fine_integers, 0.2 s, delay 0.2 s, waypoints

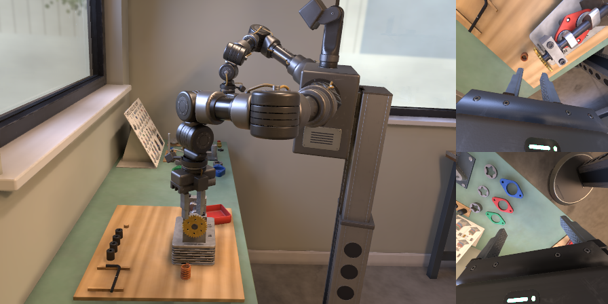R 446 -218 1146, 0 0 -100, -92 39 0, 110. L 363 512 1058, 0 -1 -100, -62 -78 1, 36. Base. Camera 88 1431 1533, 19 -93 -30, -97 -22 6
44592,-21837,114565,-17263,26213,-9,11000,36321,51151,105833,29575,-10374,15,3565,0,0,0

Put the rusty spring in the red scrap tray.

44604,-21848,114561,-17265,26215,-10,11000,36642,53002,102686,31330,2390,-94,3560,0,0,-3
